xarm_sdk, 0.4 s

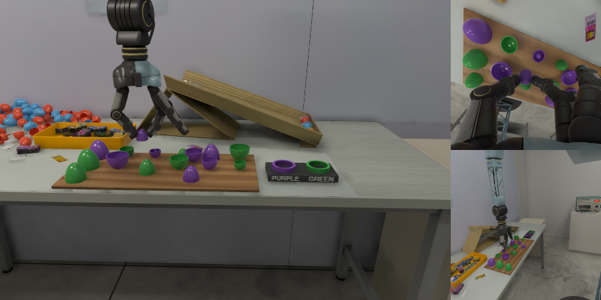R 634 -23 103, 0 0 -100, 39 -92 0, 19, tips 0 -22 176, 30 102 173, 0 20 178, -30 106 172. Camera -148 -324 355, 93 10 -35, 11 -99 1
arm.set_servo_cartesian([633.7, -22.5, 103.4, 179.9, 0.0, 23.2])
arm.set_gripper_position(106)
arm.move_thumb(0.0, -22.2, 175.9)
arm.move_index(30.3, 102.5, 172.7)
arm.move_middle(0.0, 20.0, 178.0)
arm.move_ring(-30.3, 105.8, 171.7)

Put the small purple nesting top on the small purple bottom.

arm.set_servo_cartesian([669.4, -44.7, 103.3, 179.6, -0.1, 39.4])
arm.set_gripper_position(23)
arm.move_thumb(0.0, -11.1, 172.2)
arm.move_index(30.3, 95.6, 175.7)
arm.move_middle(0.0, 2.7, 171.7)
arm.move_ring(-30.3, 108.1, 170.3)
